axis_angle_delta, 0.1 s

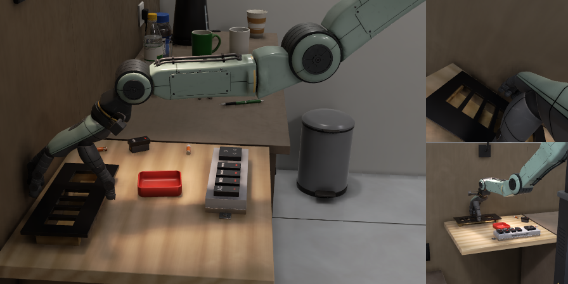R 831 224 48, 1 5 -100, 99 10 2, 115, tips 19 -20 143, 28 133 145, 5 134 146, -16 134 141. Base. Camera 393 1212 625, 14 -90 -40, -99 -16 2

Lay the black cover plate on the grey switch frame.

position: 0.0 0.0 -1.7; thumb: 0.0 0.1 0.1; index: 0.0 -0.5 0.2; middle: 0.0 -0.4 0.2; ring: 0.0 -0.3 0.2
base: 0.0 0.0 0.0
